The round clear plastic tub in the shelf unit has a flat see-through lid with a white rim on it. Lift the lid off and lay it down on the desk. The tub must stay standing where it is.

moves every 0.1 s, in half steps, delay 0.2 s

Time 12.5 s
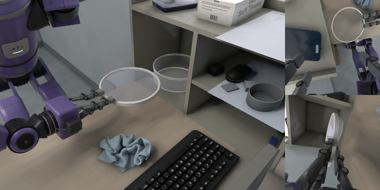C538 R467612380570516570489599488012e367552300 L504541431500600500425500434128e481502509

R492554492491500508500
R497544497491500508500
R500534500494500507500
R500526500497500503500
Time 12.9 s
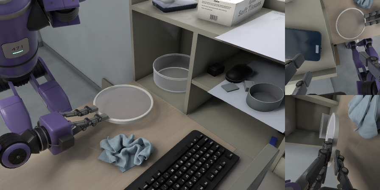C538 R464625377568525569483597483012e368554300 L504541431500600500425500434128e481502509

R500518500496500502500
R499512498497500503500
R500506500
hold
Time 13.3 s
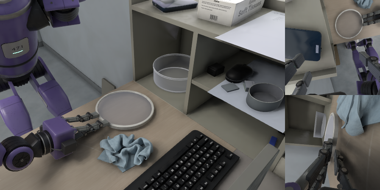C538 R464630377568528568480596480011e369556300 L504541431500600500425500434128e481502509

R500500500498500501500
R500500500
R500500500500500500511
hold
